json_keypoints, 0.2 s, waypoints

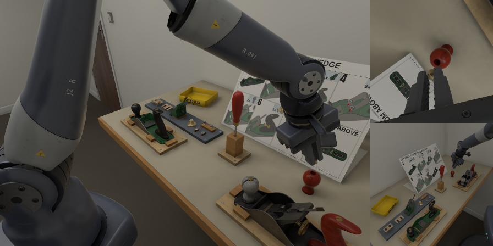R 387 -448 115, 24 -32 -92, -60 70 -40, 10. Base. Camera -90 -360 464, 77 37 -51, 40 -92 -7
{"arm": {"points": [358.3, -409.9, 224.7, 396.2, -458.4, 120.6, 378.4, -437.7, 108.8]}, "base": [0.0, 0.0, 0.000]}

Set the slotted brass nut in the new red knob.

{"arm": {"points": [361.0, -413.4, 213.6, 398.7, -465.4, 111.4, 386.8, -446.2, 100.4]}}
